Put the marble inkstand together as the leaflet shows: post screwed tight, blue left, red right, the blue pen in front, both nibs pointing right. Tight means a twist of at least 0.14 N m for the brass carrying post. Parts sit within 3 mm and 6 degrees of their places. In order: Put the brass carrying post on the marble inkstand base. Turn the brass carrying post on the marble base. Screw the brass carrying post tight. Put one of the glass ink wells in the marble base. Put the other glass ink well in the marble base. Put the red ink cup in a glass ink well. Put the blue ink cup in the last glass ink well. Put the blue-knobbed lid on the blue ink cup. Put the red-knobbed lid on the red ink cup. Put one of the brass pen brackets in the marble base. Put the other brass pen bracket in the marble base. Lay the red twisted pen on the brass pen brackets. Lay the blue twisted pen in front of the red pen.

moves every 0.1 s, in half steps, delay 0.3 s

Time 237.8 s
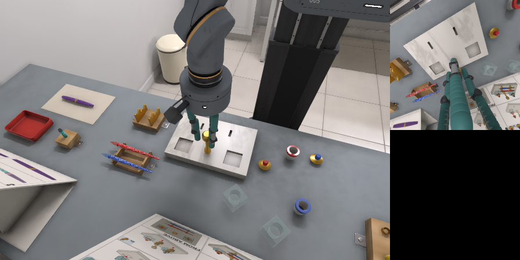C553 R503617333500600501599500512035e520490352

R500500500500394500500
R500500498500396500500
R500500498500396498500
R500500500500396498500
R500500502500396500500
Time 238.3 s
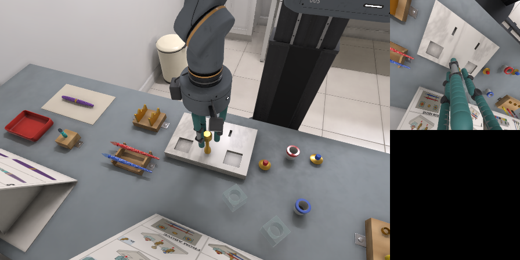C553 R503617333500600501545499589035e520490353

R500500502500396500500
R500500500500394498500
R500500500500394498500
R500500500500396500500
R500500500500396500500
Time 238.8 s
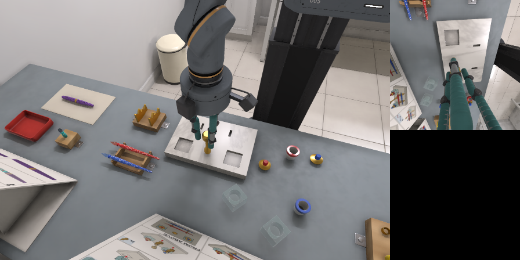C553 R503617333500600501449499586035e519491355

R500500500500396498500
R500500500500396498500
R500500500500396500500
R500500500500396500500
R500500498500394500500
